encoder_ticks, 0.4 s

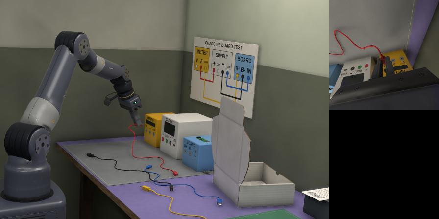R joints -35 42 65 -16 53 39, 589 316 913, 42 2 -91, -7 100 -1, 11. Torso joints 394. Base. Camera -301 -1530 1369, 47 86 -19, 88 -47 6
1644,2522,2787,1861,2648,2492,11,394,0,0,2048

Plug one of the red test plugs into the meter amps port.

1642,2532,2771,1844,2667,2548,0,394,0,0,2048
